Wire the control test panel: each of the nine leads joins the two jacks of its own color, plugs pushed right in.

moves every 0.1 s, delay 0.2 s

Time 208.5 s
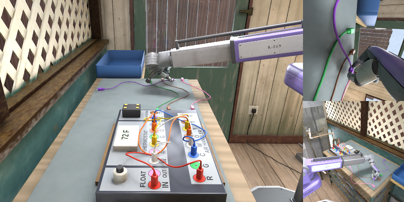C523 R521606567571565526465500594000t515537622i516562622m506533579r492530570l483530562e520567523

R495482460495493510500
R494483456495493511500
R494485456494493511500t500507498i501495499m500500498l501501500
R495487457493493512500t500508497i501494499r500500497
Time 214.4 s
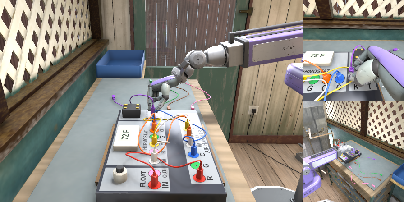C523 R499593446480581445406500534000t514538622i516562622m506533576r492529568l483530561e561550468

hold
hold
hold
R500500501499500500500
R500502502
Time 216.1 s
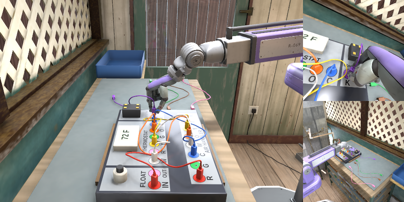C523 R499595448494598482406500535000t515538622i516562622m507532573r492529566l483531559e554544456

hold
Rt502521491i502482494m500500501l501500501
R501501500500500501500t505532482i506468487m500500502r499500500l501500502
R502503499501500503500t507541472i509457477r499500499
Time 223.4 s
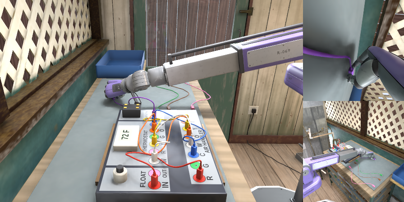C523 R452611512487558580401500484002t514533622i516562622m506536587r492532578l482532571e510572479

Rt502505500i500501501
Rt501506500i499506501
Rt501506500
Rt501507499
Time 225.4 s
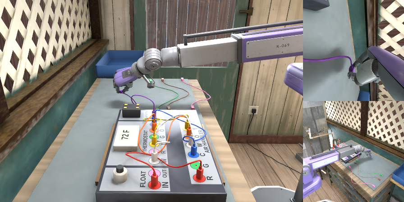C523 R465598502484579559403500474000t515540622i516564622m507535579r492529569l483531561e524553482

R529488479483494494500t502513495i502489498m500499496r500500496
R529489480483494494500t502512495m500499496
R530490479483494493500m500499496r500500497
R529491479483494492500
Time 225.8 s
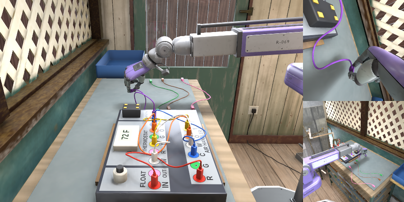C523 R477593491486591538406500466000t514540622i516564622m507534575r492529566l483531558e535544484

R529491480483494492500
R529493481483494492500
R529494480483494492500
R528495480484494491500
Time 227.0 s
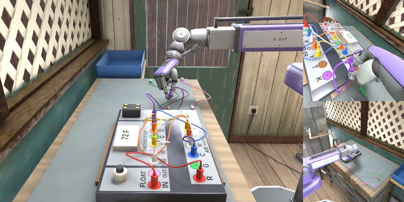C523 R515587462520593471418500442000t514540622i517563622m507533571r492529564l483531557e550540493

R518509488491496492500
R512510492494498495500t503510496i500493498m500500499
R507510496497499497500t502507498i499496499
R503507499t502506498i499498499m500500502r499501500l501500502
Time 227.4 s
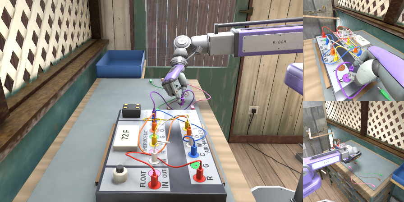C523 R525589455534584458423500437000t514540622i517563622m507533571r492529564l483531557e552546493

R501504500m500500504r499501501l501500504
R501502501m500500505r499501502
Rl500501504
hold
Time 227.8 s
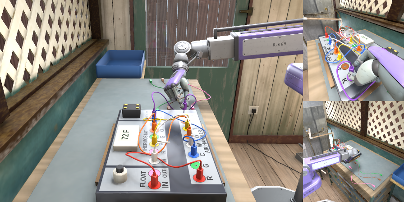C523 R526592453537582456423500436000t514539622i516564622m507533572r492529566l483531558e552550493

hold
R500501500498500500500
R500504500t501506498m500500502r500500499
R500505500
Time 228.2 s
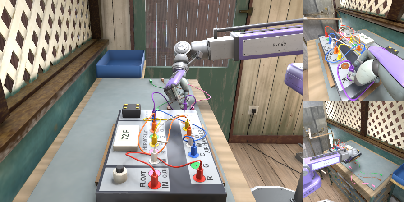C523 R526593453537582456423500436000t515539622i515564622m507533574r492530568l482531561e552550493

R501504500500500501500
R501503500504500505500
R502502500509500508500
R503500499512500510500
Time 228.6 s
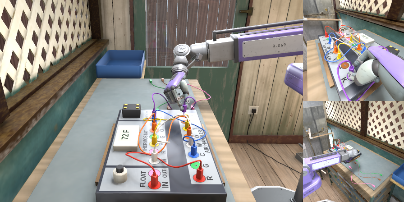C523 R526595453537581454423499436000t515539622i515564622m507533575r492530568l482531561e552552493

R503499498513500510500
R503499498512500510500
R502499499511500510500
R501499500507500506500
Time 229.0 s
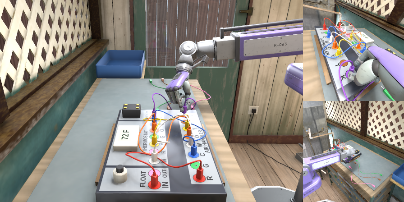C523 R527595453525591468424499436000t515539622i515564622m507533575r492530568l482531561e558548488

R501499501503500502500t499505498i501496499
hold
hold
R500500500
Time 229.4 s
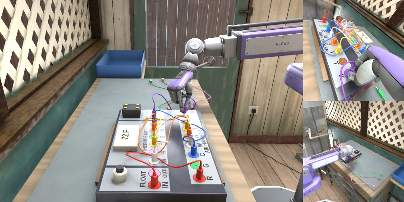C523 R527595453517596478424499435000t515540622i515564622m507533575r492530568l482531561e562546484

hold
R500500500
R500501500
hold
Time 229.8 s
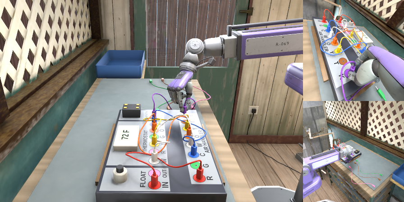C523 R527596453517596478424499435000t515540622i516564622m507533575r492530568l482531561e562546484

hold
Rt499506498i500494499l501500501
Rt500507498i501493499m500500499r500500498l501500500
R501500500499497501500t501516494i502483496m500501500
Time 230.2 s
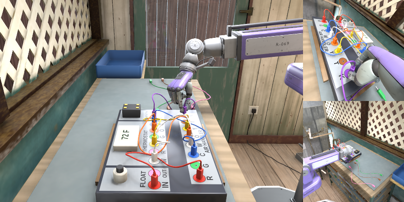C523 R527596453517596478424499435000t515540622i516564622m507533575r492530568l482531561e562546484

R501501501498492502500t503528485i505471489
R501504501498489502500t506540474i508458479m500500499r500500497l501500500
R500506501498488502500t507540472i508459478m500499497r500500496l501500498
R500508501499488501500t508541472i508459478
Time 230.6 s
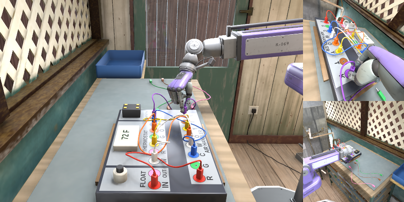C523 R527596453517596478427497431000t514540622i516562622m507534575r492530568l483531560e561547484

R500508502499488501500m500499497r500499496l501500498
R500509501499488501500
R499510501500488500500t511539474i508458477
R499509500500488499500
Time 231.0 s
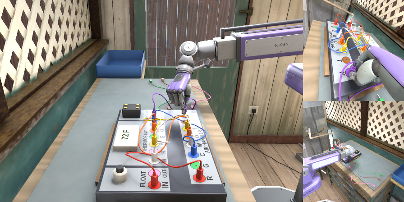C523 R527598453518596479440494420000t511542621i517562622m507533572r492529565l483531558e556549486

R499508500500487500500t511539472m500500498
R500509500500490500500
hold
hold
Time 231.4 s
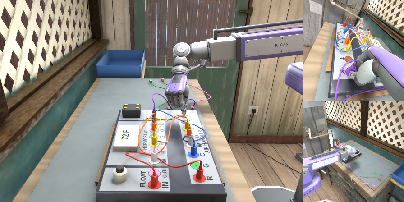C523 R526599453522596482457493410000t513542621i516563622m507533571r492529564l483531557e548550487

R500505500t508537476i507459480l501500500
R500502500t507530482i506466486
R500499499t506526486i505471489
R500497499500499500500t505523489i503475492
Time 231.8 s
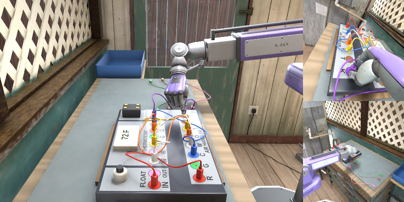C523 R526599453522596483459493409000t513543621i516563622m507533570r492529564l483531557e548550487

R500497500t505522490i504478494
R500497500t504521491i503481495
Rt504520491i503483495
Rt504520491i501485496
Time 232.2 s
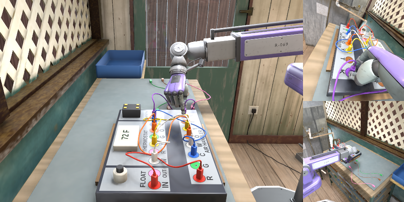C523 R526598453523596484460494409000t513540622i516562622m507533570r492529564l483531557e548550487

Rt503515494i501489497
R500499500t501505498i501496499l500500501
Rt500499500i501500500r500500501l500500501
Rr501500500l501500500
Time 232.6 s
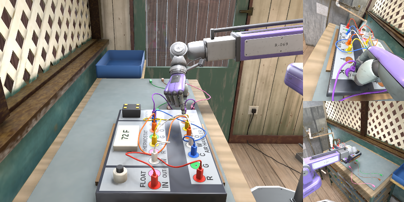C523 R526598453523596484460494409000t513540622i516562622m507533570r492529564l483531557e548549487

R501500501t500499500i500501500r500500499l501500500
R501500501r500500499
Rt500498499i499503500
Rt501492499i499507500m500500505r499500503l500500502
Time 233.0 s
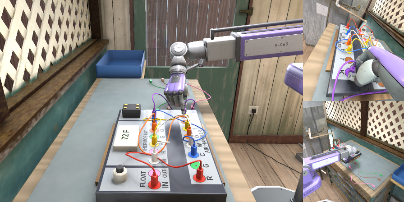C523 R526598453522596483460493409000t513537623i517564623m507533570r493529564l483531557e548550487

Rt502491499m500500507r499501506l500500508
R501499501t501493500i499503500m500502512l500500507
Rt501497500i499499500m500502507r499502509l500501510
R501499501i499497500m500501505
R501499501i500497500m500501503r499501506
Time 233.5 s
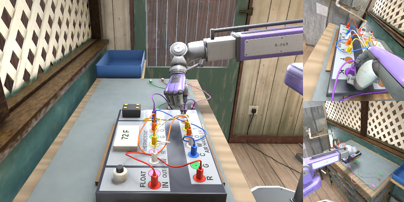C523 R526598453522596483460493409007t514530622i516570623m507533577r492529569l483530562e548550487

Rm500501503r500501503l500502504
R501499501i500498500m500501503l500501502
R501496501i500499500m499502504l500501502
R500489502
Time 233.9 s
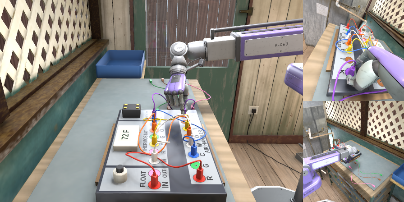C523 R526598453522596483460493409007t515529622i515567623m507535583r491531577l482531568e548549487

R498480503500501500500
R497470504500501501500m500500501
R495464505500502500500
R494463507501504499500
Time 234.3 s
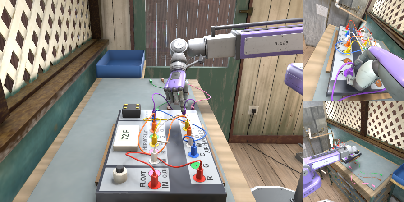C523 R526594454522596483459494409008t515529622i515566623m506537587r492532578l482532570e548546487

R493470508501507497500t500499500i500501500
R493482509501510495500
R493492512500513493500
R493500513498515493500
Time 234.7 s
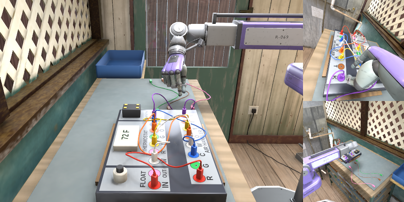C523 R523579456523596483454495411008t515529622i515566623m506536587r492532578l482532570e546534489

R493504514496516494500
R493504515495517494500
R493504516495517494500
R492505514495517495500
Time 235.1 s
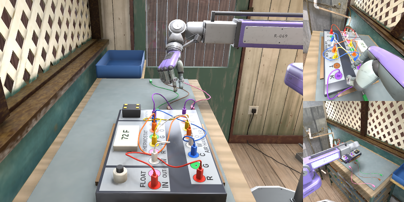C523 R520578461528593475436499423009t515528622i515567623m506536587r492532578l482532570e546534494

R492505515494518496500
R493504515494518496500
R493506516494517496500
R492509516493517497500
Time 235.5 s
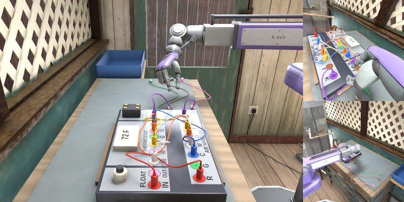C523 R516580467527588460418499443009t515528622i515567623m506536587r492532578l482532570e548538501

R492513516493518498500
R493518516493518498500
R493524515493517498500
R492528515493516498500
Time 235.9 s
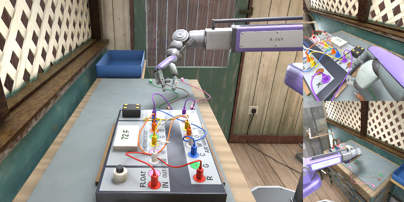C523 R512584473519582446406499466009t515528622i515567623m506536587r492532578l482532570e552544507

R494529513494514499500
R495526510496512499500
R497520507498508500500
R499512503499504500500
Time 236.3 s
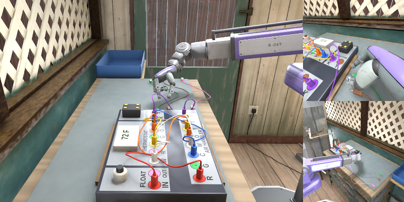C523 R508596478508575434401500488009t515528622i515567623m506536587r492532578l482532570e556556511

R500506501
hold
hold
hold
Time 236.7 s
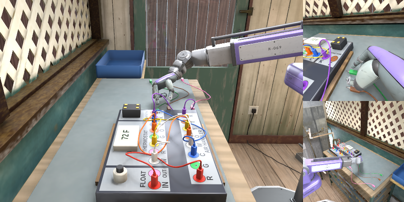C523 R507602480503573432400500496009t515528622i515567623m506536587r492532578l482532570e557562511

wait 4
R499501500
R497503500500499500500
R493506500500498500500
R491509500500497500500
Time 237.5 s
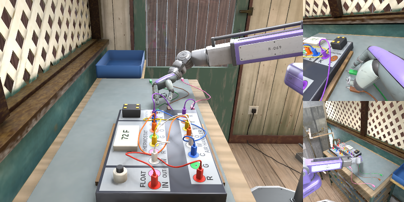C523 R507602480503573432400500496009t515528622i515567623m506536587r492532578l482532570e557562511

R492511500
R494511501500498501500t500501501i500497500
R497509501t501505500i501494499
R499507501500500500500
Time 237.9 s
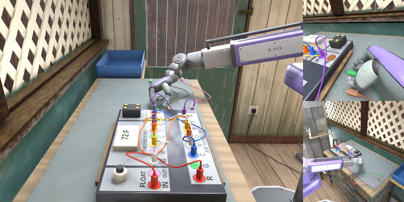C523 R503606480505573432400500493009t515528622i515567623m506536587r492532578l482532570e552565512

R501504500t500506500
R501503500t500504500i500501500
Rt500504500i500503500
Rt500504500
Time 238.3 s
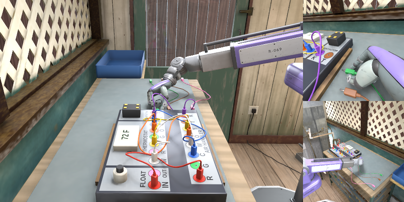C523 R502609480505573432400500492002t515532622i516561622m506536587r492532578l482532570e551568512

Rt499505500i499503501
Rt499505500i499503501
Rt499506500i499508501
Rt499506499
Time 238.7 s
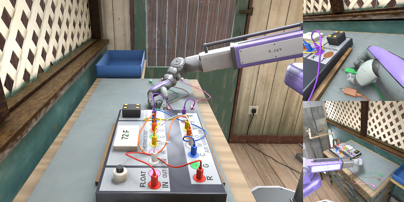C523 R503610480506573432400500492000t516536622i516564622m506536587r492532578l482532570e551569512

Rt499507499
Rt499505498i500493499m500500499
Rt499508496i501486498m500499497r500499497l501500498
Rt499504498i501491499m500498496r500499496l501499496
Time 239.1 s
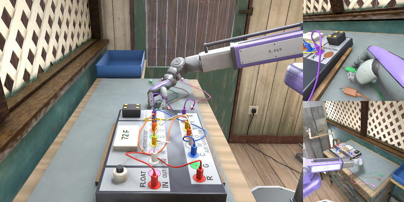C523 R503610480506573432400500492000t516539623i515572623m506536587r492532578l482532570e551569512

Rt500506497i501493499m500498496
Ri501495499m500498496r500499496l501499496
R501496500501500500500m501498496r500499496l501499496
R501492500503500501500m501498496r500499496
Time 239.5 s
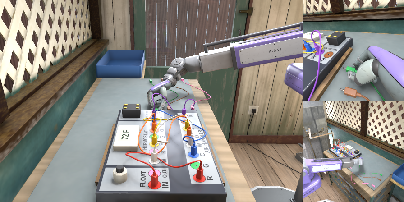C523 R503610480505573432400500492000t516541622i515565623m506536585r492531575l482531567e551569512

R501486498506500501500m501498496r500499496l501500497
R500478495508500501500m500498496r500499496
R500469491509501501500t499505499i500496500m500499496
R500462488510501501500m500499496r500500497
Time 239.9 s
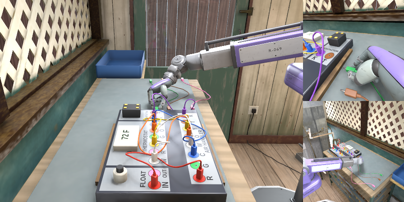C523 R503606479505577437400500492000t517541621i516565622m507534582r492529570l483530562e551562509

R500457484509500500500m500499496
R500455480508500500500t500506497i500494499m500499496
R500459478509501501500t501508497i501494499m500499496r499500497l501500500
R499465476510501501500t501509496i501493499m500499496l501500499
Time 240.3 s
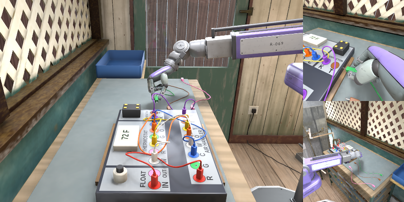C523 R502592475504585447400500493000t516541622i515565623m506534579r492529569l483531561e552549502

R499474475512500501500t501510496i501491498m500499496r500500496l501500498
R499482475514500501500t501511496i501490498m500499496r500500496l500500498
R499490474515501501500i501489498m501499496
R499495474515501501500t501509496i501491498m501500496r500500497l500500499
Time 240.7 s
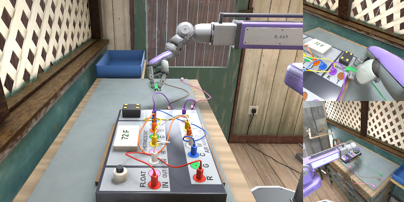C523 R502578465503592461400500494000t516541621i515565623m506533575r492529567l483530559e553533488

R500497473516501501500t501507497i501492499
R500497473517501501500t501506498i501494499m500500499
R499498474517501501500t500504499i500496500m500500502r499501500l501501502
R499499474517500501500t501505498i501495499r499501501l501501503
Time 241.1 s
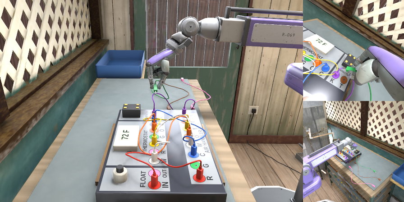C523 R501575453501599486400500495000t516542621i515565623m507533571r492529564l483530557e553527466

R500499473516500501500m500500503r499500502l501500504
R500498474516501501500t501505498i500496499m500500503r500500501l501500503
R500499474517501500500t500506498i500495499
R500499474517501500500t500505498
